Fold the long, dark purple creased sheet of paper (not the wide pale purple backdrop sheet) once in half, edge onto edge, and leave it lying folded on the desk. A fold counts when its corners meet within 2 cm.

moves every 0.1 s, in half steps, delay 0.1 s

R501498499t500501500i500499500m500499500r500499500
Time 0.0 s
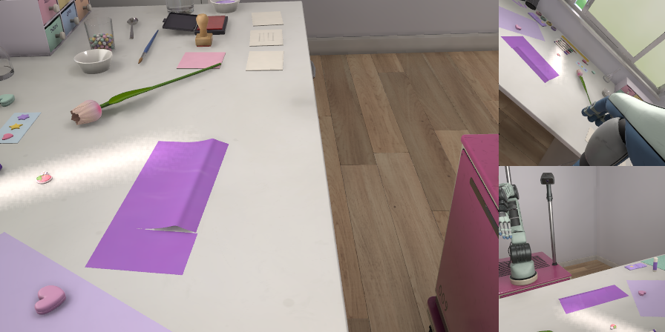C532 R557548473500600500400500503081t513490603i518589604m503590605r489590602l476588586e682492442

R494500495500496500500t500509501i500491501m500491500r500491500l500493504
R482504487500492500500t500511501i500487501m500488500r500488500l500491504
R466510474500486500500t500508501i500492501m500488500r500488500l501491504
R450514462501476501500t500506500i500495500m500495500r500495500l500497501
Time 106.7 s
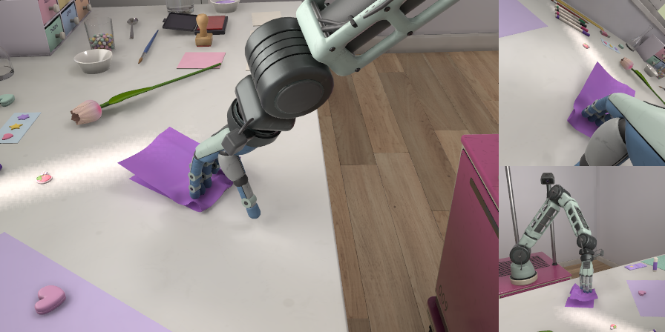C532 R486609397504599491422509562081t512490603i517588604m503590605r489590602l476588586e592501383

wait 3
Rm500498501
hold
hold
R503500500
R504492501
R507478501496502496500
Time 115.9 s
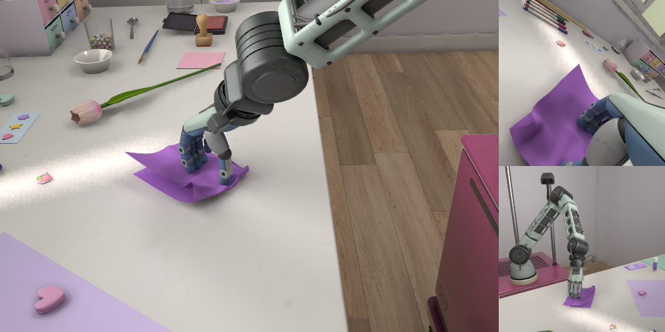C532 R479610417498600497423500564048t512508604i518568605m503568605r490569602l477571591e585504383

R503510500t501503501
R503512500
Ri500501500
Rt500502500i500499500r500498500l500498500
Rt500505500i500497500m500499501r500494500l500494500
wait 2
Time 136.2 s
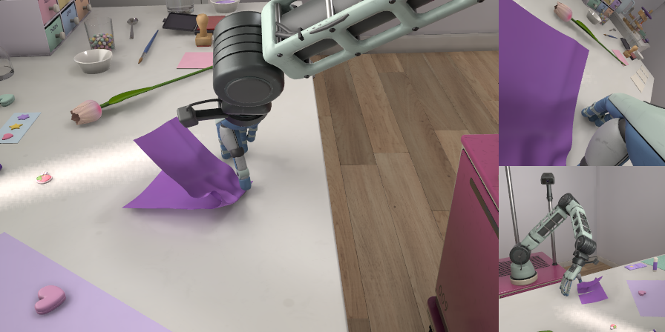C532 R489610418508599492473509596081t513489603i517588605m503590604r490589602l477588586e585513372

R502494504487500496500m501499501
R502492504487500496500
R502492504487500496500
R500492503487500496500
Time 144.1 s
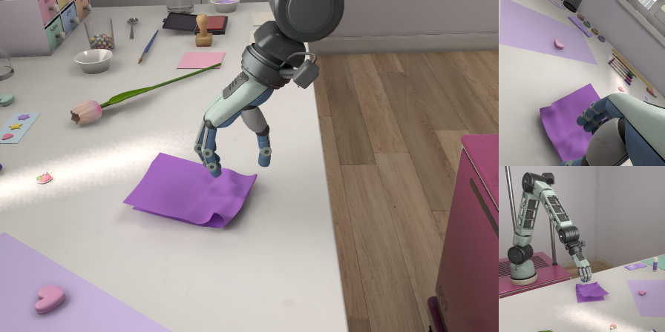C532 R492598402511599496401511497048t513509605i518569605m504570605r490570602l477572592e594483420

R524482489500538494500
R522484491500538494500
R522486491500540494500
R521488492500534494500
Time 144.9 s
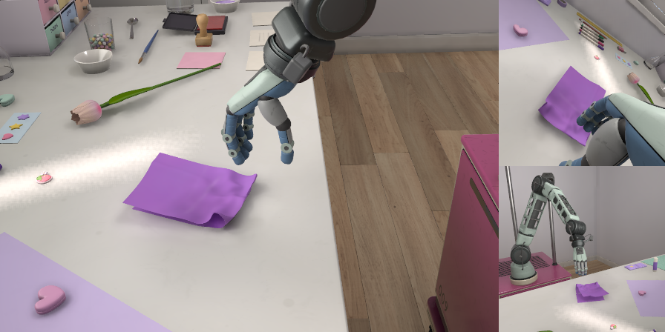C532 R499593399515598489409518538048t513509605i518569605m504570605r490570602l477572592e605486405

hold
R494502500502500504500t500504500i500495500m500495500r500495500l500495500
R485506502502502507500
R473514505503502511500i500495500m500495500r500495500
R466522507506502514500t500504500i500496500m500495500r500496500l500496500
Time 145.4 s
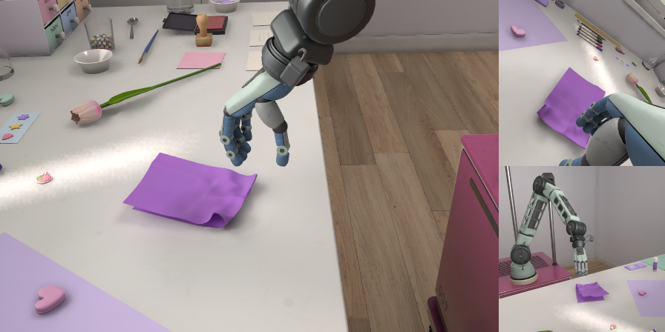C532 R496595399511599490409514539041t513512605i518565605m504565605r490565602l477567592e603488401

R466528507505502515500t500504500m500497500
R468530508505502515500t500501500i500499500m500499500
R475530509505502513500t500505499i500497499m500498499
R483528509503500511500t500502500i500499500m500499500
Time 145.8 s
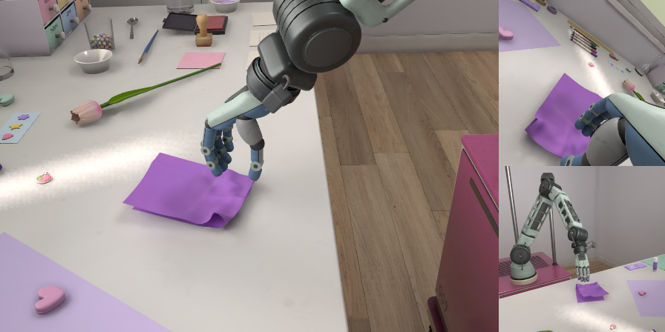C532 R488601401500600495408502540035t513515605i518562605m504562605r490562602l477564592e598494391

R493524505503500508500
R500522500
R501520501
R501520501499500499500
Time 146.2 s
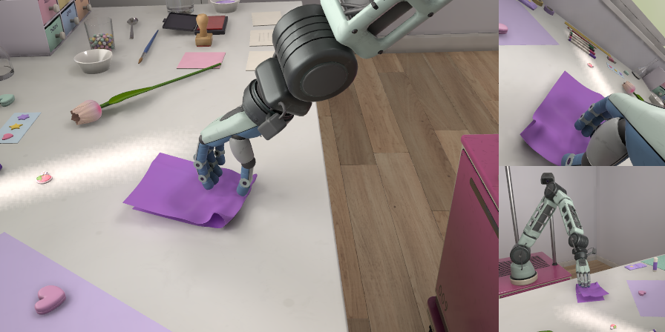C532 R487607402496600497409498540032t513517605i518561605m504561605r490562602l477564592e596497387

R500514500
R501512501499500499500
R501508501
R501504501
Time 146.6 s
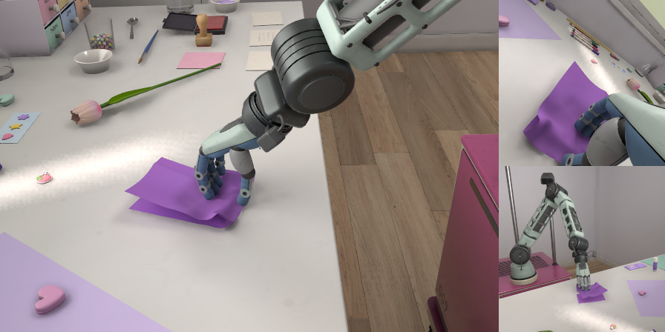C532 R486610402497600496409499540032t513517605i518561605m504561605r490562602l477564592e593497388

R503504500t500500499m500501500
Ri499501500
R503494500501500501500
R503484500503500503500t499500500
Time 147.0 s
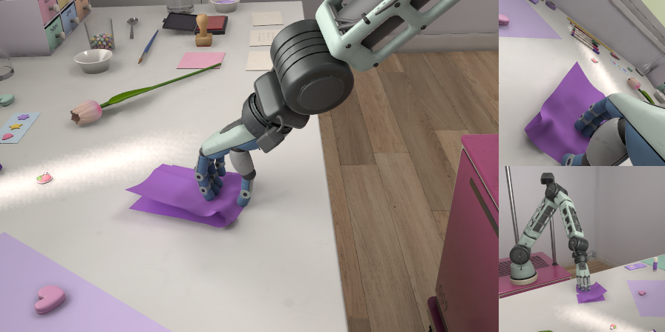C532 R487610402497600496409499540032t513517604i518561605m504561605r490562602l477564592e594498387

R501472496502504504500
R498468487502508504500t500500501
R495476476502512504500
R493486466501516501500i501500500
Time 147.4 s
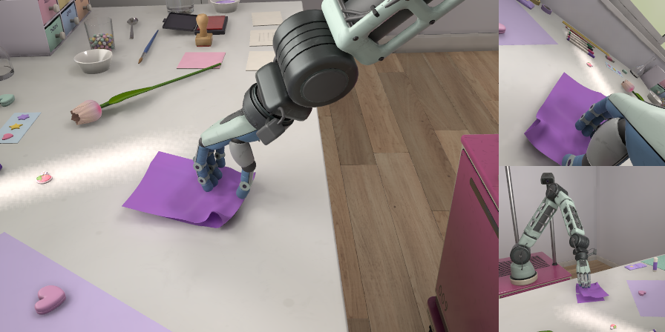C532 R486605400494600497410496544033t512517604i517562605m504562605r490562602l477564592e599500382

R493498469500514500500
R495510479499510499500
R495516490497506497500
R500518497497502497500
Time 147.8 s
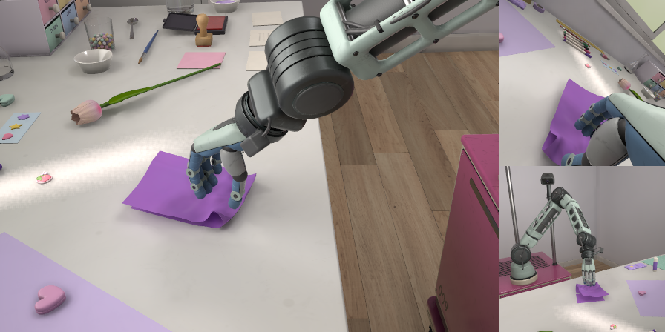C532 R484606394494600498415496552033t513517605i518562605m504562605r490562602l477564592e598505375

R501516501
R501514501500500497500
R501512501
R500508500499500499500
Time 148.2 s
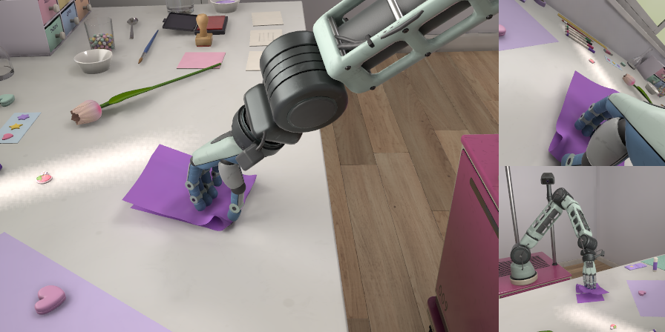C532 R484610394497600497415499553033t513517605i518562605m504562605r490562602l477564592e596506375

hold
R501504501
Rr499500500
R503504500i499500500
Rt500501499
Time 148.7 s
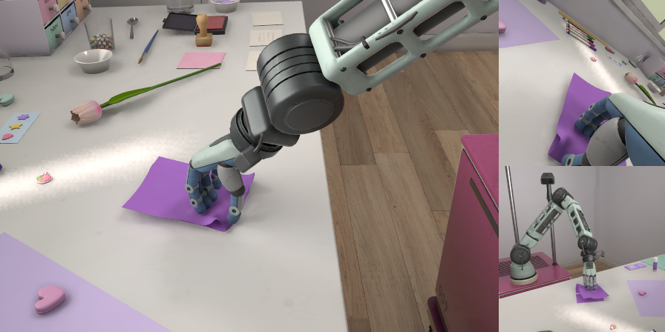C532 R484610394497600496415500553033t512516605i518562605m504562605r489562602l477564592e595505376

hold
Rt500497500i500504500m499504501r500504500l500504500
R503496500t500492500i500510500m499510501r500510500l500508500
R503488500t501490500i500511500m499511501r500511500
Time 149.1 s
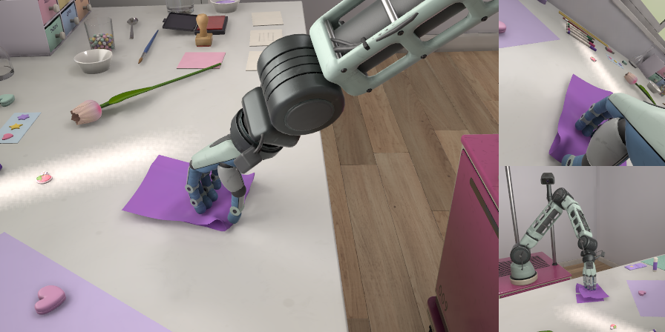C532 R484610394497600496415499553038t512514604i517565605m503564605r489566602l477568592e596505376

R503474503t500494500i500507500m500510500r500506500
R506460503500498500500t500498500i500501500m501502500r500501500
R517456502497494497500i500498500m501498500r500498500
R530458506494492492500t500501500
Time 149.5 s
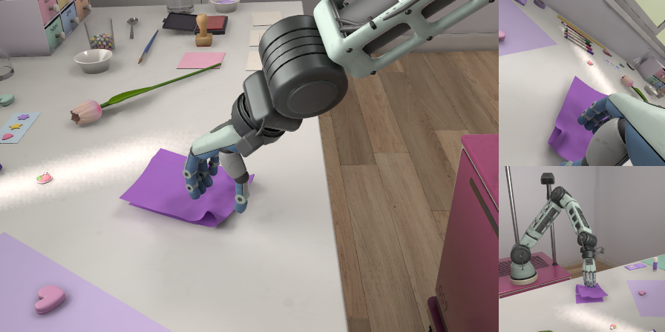C532 R486603394498600495414501551051t513508604i517571605m503572606r489571602l477572592e599501380

R539464508492490488500
R541468511494488486500
R543472515494490486500
R542476520494490489500
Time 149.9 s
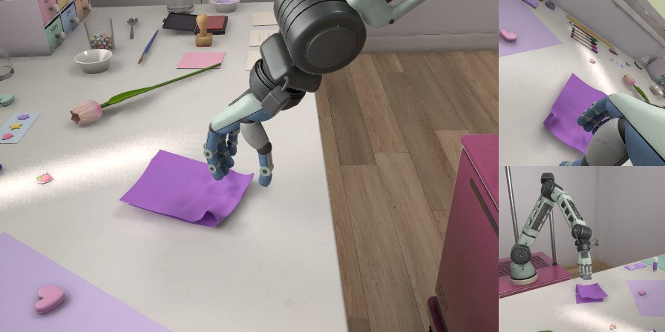C532 R495597396508599490411512544049t513509604i517570605m504570606r489570602l477572592e604491395

R532484519497492492500
R523490513497496494500
R513496507498498496500
hold
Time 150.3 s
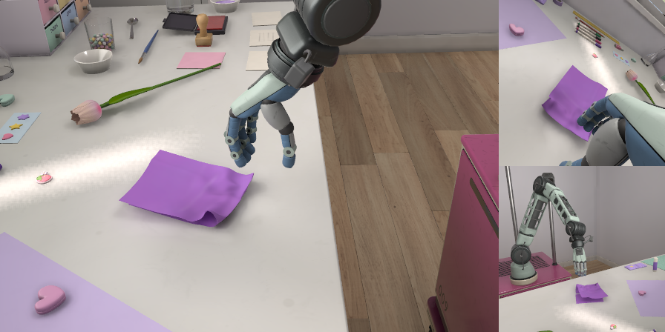C532 R500595399514598488410517540049t513509604i517570605m504570606r489570602l477572592e606486403

hold
R496498507500496503500t500504500i500496500m500495500r500496500l500496500
R489498515500492503500i500498500m500499499
R481500523502486504500t500505500i500498500m500499499
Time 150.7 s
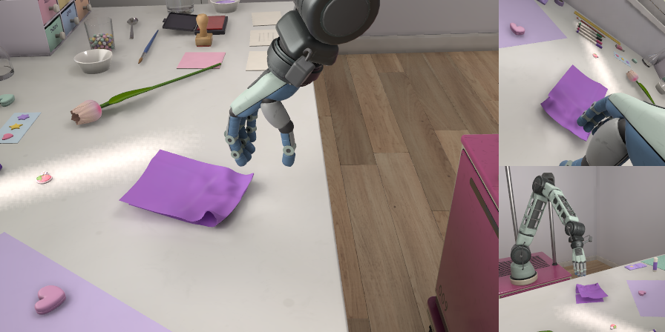C532 R499595401513599489409516537044t513511604i517568605m504567606r489568602l477569592e604486405

R473504529502480507500t500501500i500499500m500499500
R470508532502476507500t500503500i500497500m500497500
R470510530500474506500t500501500i500499500m500500501
R473512524500474506500t500505500i500497500m500499500
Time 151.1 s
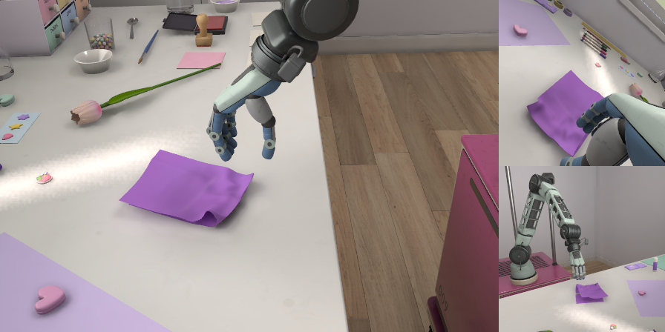C532 R492597407510599492403512521039t513514604i517566605m504566605r489566602l477568592e597485413

R475514518502474507500t500499500i501500500
R479516511500472508500
R482518505499474507500i500501500
R486520503499476504500
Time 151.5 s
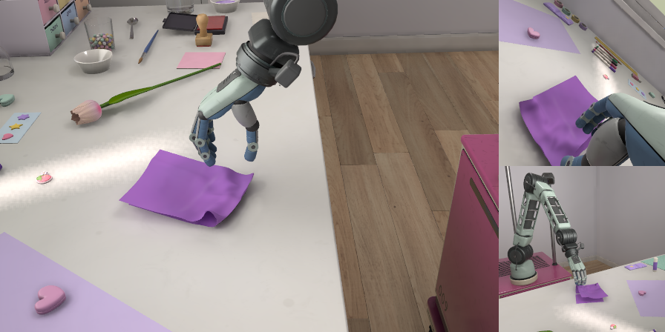C532 R487601410506600495400507501040t513514604i518566605m504566605r489566602l477568592e589484423

R492520500499480504500
R497520500500490506500
R500522500500498506500
R503522500499500507500
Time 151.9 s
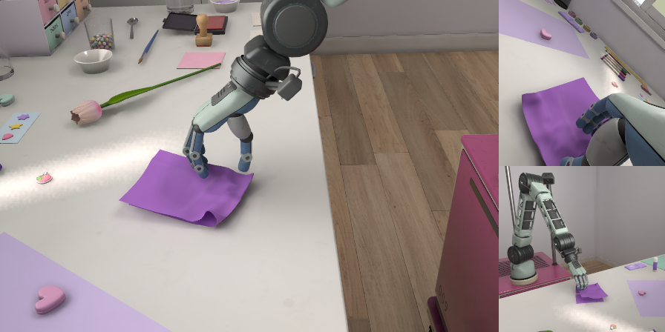C532 R485606410503600495400503491040t513513604i517566605m504566605r489566602l477568592e583485429

R503518500498500509500
R503516500499500507500
R503514500499500504500
R503510500500500503500
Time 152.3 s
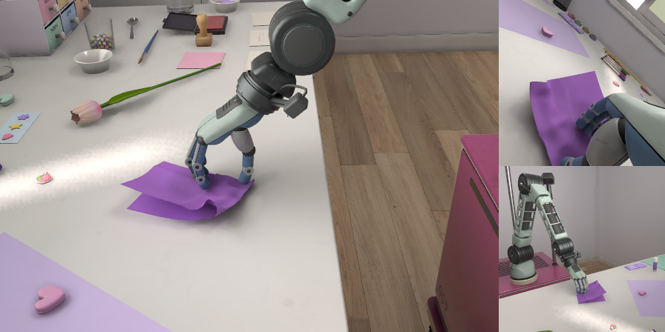C532 R485610410498600494400498491040t513513604i517566605m504566605r489566602l477568592e580486431

R501506501
R501506499
hold
R503496500
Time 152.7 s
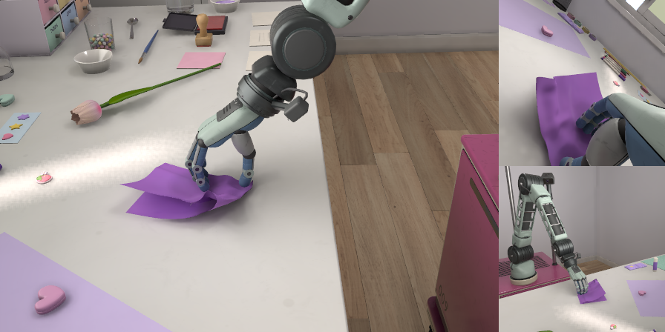C532 R485611410498600495400498491041t513513604i517566605m504566605r489566602l477568592e580486431

R503486500t499500501
R501474499500504503500
R500468497500510503500
R497476492499516501500
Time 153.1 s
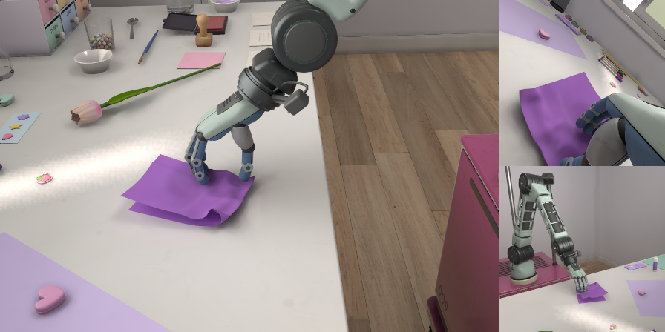C532 R485606410497600495400497495041t512512605i517566605m504566605r489566602l477568592e584485427

R494484489499520501500t500500499
R492490488500520500500
R494498486500524500500
R494506486500526500500
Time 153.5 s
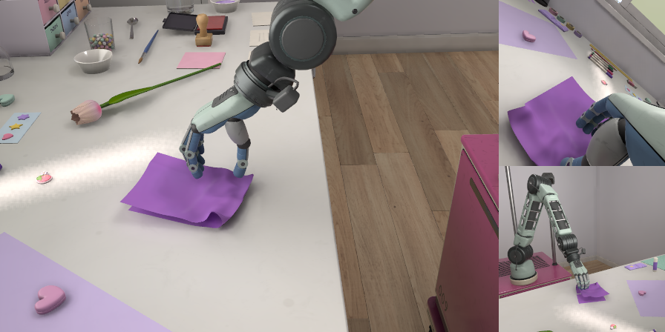C532 R483605408496600495401497511041t512513604i517566605m504566605r489566602l477568592e588488411

R494514489501518501500
R498520496
R501520501500502500500
R501518501500500497500
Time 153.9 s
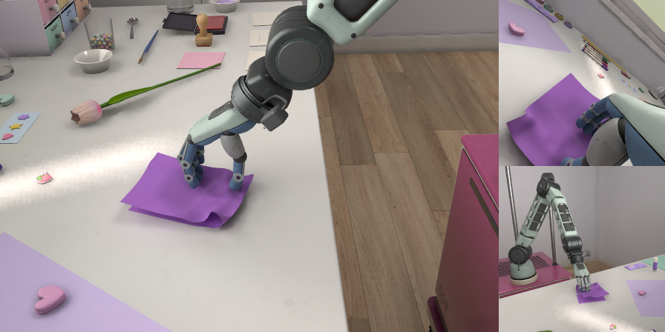C532 R482609406496600495402497519041t512513604i517566605m504566605r489566602l477568592e587492403

R503514500
R503512500
hold
Rt500501501
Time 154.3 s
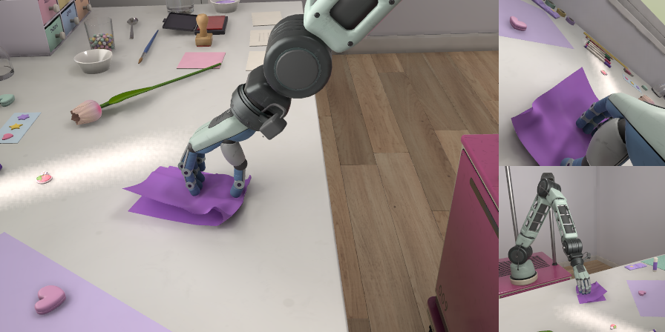C532 R482611406497600495402498519041t512512604i517566605m504566605r489566602l477568592e586492402

R503498500
R503488500t501501501
R501476499500502503500
R500468497500506503500
R497472489500514503500
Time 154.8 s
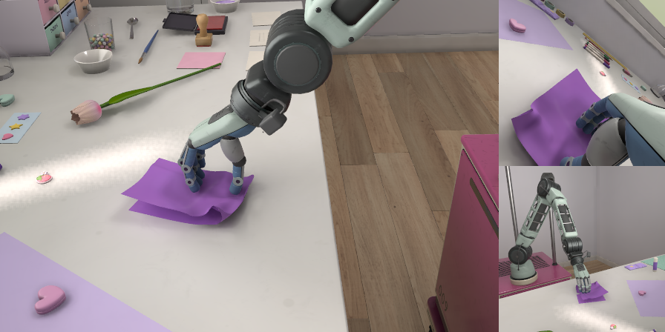C532 R482607406496600495402497520040t513513605i517566605m504566605r489566602l477568592e589492400

R495482479500522500500
R495494476500524500500
R496504478501522501500
R499514486500514500500
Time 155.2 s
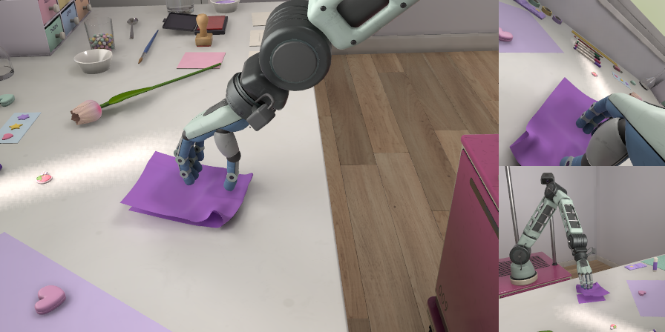C532 R481605402495600496407497535040t513513605i517566605m504566605r489566602l477568592e594501382

R501520496
R501520501
R501518501
R501514501
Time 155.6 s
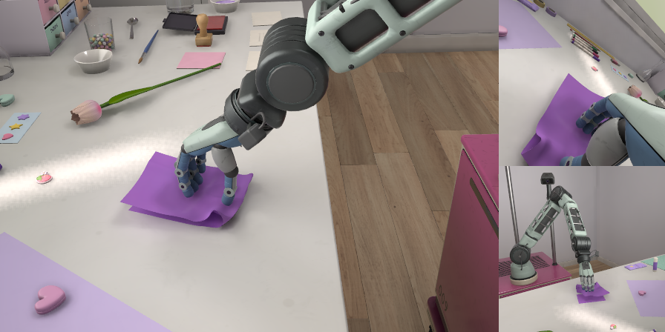C532 R481609401495600496408497539040t513513605i517566605m504566605r489566602l477568592e592503380

R501510501
R503508500t499500500
hold
R501500501
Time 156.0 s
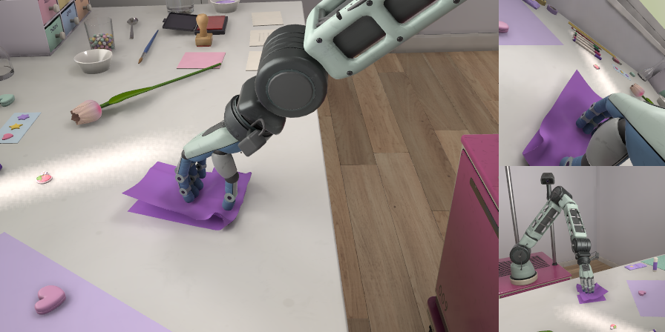C532 R481610401496600496408498539040t513513605i517566605m504566605r489566602l477568592e592503381

R501490501t499500500
R501476501500500500500
R503462500
R513456498498502496500
R527454498495504490500
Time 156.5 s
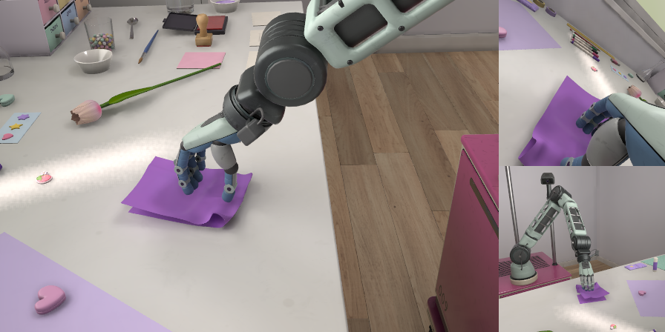C532 R481605401496600496408498539040t512513605i517566605m504566605r489566602l477568592e596501381

R538458497494504486500
R545466495494504486500
R549472497494506486500
R550474499494506486500
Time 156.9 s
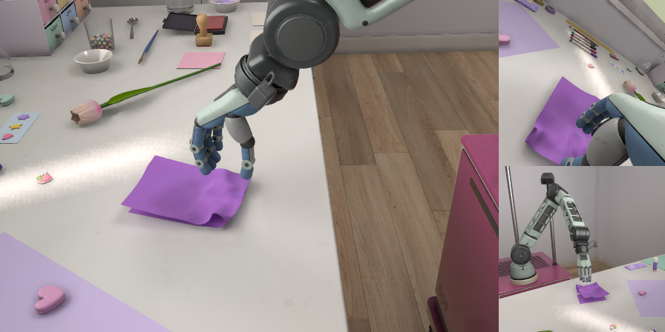C532 R490597399506599491410509542040t512513605i517566605m504566605r489566602l477568592e604497384

R543480501497504489500
R531488502498502493500
R516494501498502496500
R506496500
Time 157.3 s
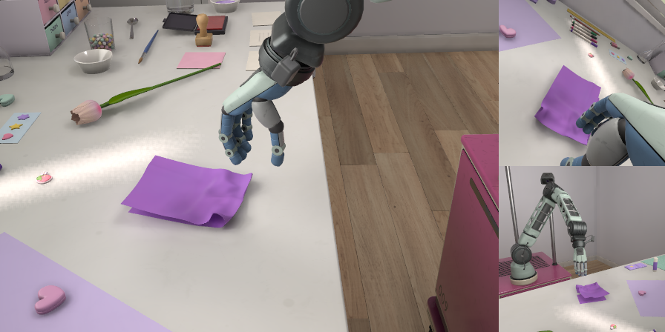C532 R498594399513598488412517544040t512513605i517566605m504566605r489566602l477568592e609495387

hold
hold
R497496503500498500500t500498500i500502500m500502500r500502500l500502500
R490494505t500489500i500511500m500511500r500510500l500510499
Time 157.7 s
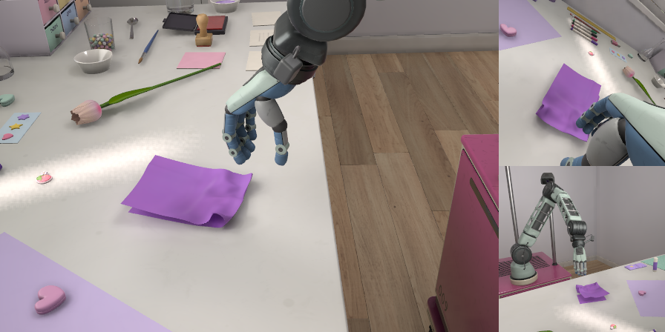C532 R498593399513598487412517544041t512513605i517566605m504566605r489567602l477568592e608494387

R482492505501496501500t500481500i500519500m500519500r500518500l500516496
R476492505501494501500t501479499i500518500m500521500r501518500l500516494
R469492507503494503500
R465494508503494503500i500506498r500507499
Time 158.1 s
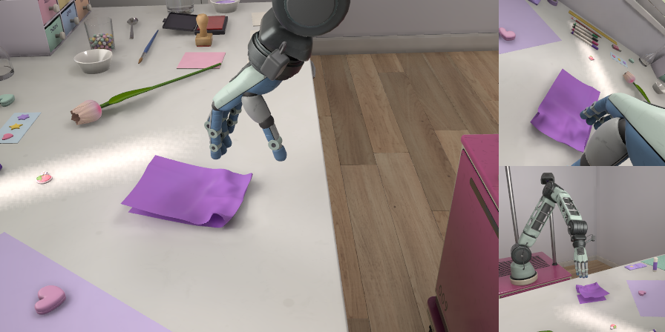C532 R492592401513599489410516541081t513492604i518586605m504588605r490586603l477585587e604495388

R464496510502494504500i500503499r500504500
R461498510503494506500l499502499
R462502509505494507500
R465506508505494507500
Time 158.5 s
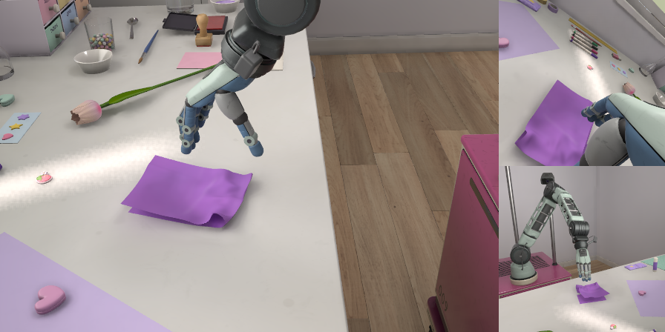C532 R484592403510599493408512537081t513490603i518589604m504589605r490590602l476588586e597496388

R468510508505494507500
R469514507505494507500
R475520507505494510500
R485526505503496511500
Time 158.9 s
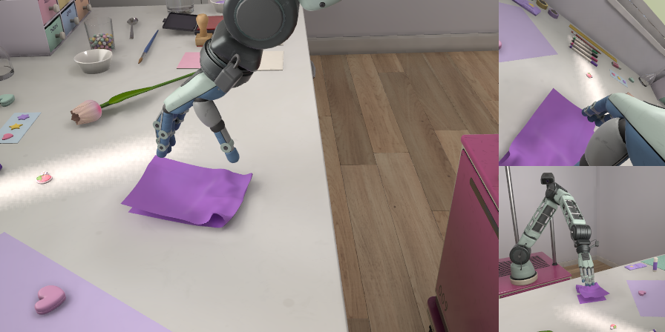C532 R476596405504600497406505533081t513490603i518589604m504589605r490590602l476588586e591498388

R494532500502498510500
R500536500502500507500
R503534500
R501526501
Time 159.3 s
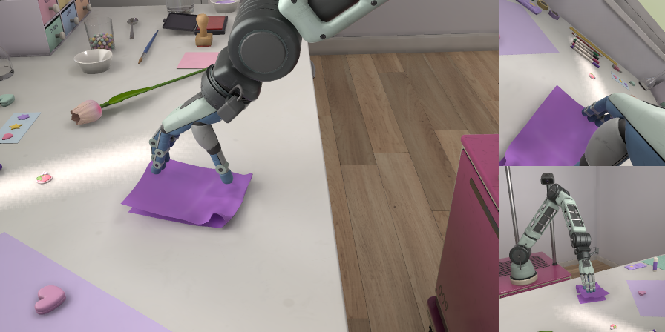C532 R475604405500600498406500533081t513490603i518589604m504589605r490590602l476588586e588500386

R501522501
R503518500
R503512500
R501506501
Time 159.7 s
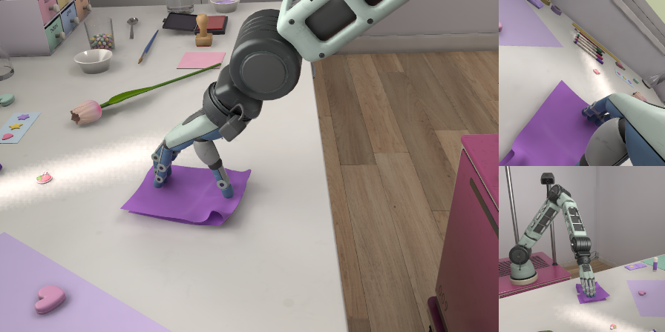C532 R475609405499600498406500533081t513490603i518589604m504589605r490590602l476588586e586501386

hold
hold
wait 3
R503502500
R503504500
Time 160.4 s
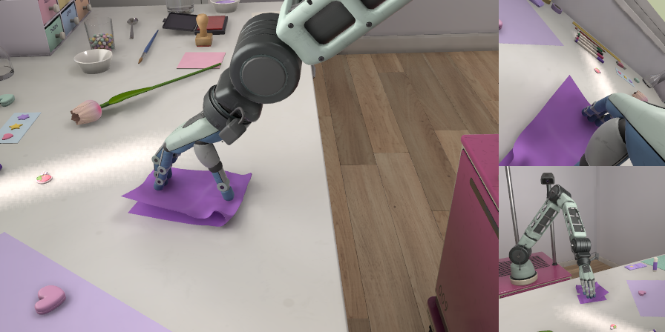C532 R475609405500600498406500533081t513490603i518589604m504590605r490590602l476588586e585502386

R501504501
R501504501
R501504501
R501498501
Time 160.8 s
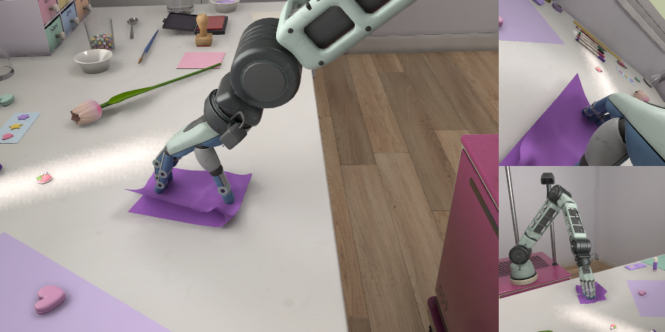C532 R475611405499600498406500533081t513490603i518589604m504590605r490590602l476588586e585502386

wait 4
Rm499500500
hold
R501500499501500501500
hold
R506502500
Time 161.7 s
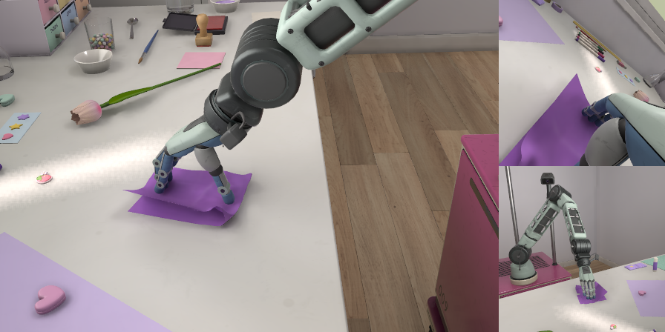C532 R475611405499600499406499533081t513490603i518589604m503590605r490590602l476588586e585502385

R511502500
R520500499500496500500
R530500497500492500500m500499501
R540502498500492500500t499499500m501499501
